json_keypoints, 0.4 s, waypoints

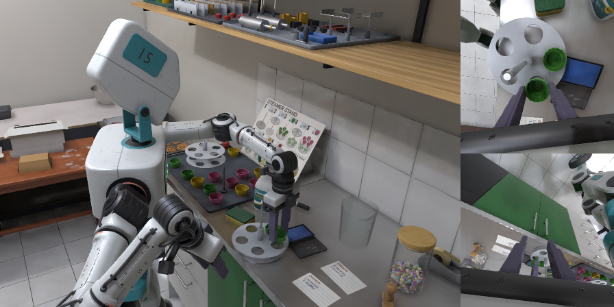R 264 -369 212, 34 37 -86, -73 68 0, 44. L 497 -84 82, 0 0 -100, 77 64 0, 50. Base. Camera 197 -1117 878, 12 89 -43, 99 -12 2
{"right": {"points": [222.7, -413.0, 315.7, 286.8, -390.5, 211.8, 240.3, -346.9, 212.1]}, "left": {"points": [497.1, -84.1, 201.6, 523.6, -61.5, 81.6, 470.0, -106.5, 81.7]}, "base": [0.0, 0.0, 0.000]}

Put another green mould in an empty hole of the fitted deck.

{"right": {"points": [222.1, -412.4, 315.8, 286.6, -390.5, 212.0, 240.1, -346.9, 211.9]}, "left": {"points": [497.1, -84.4, 172.1, 529.2, -56.9, 52.0, 464.2, -111.7, 52.2]}}
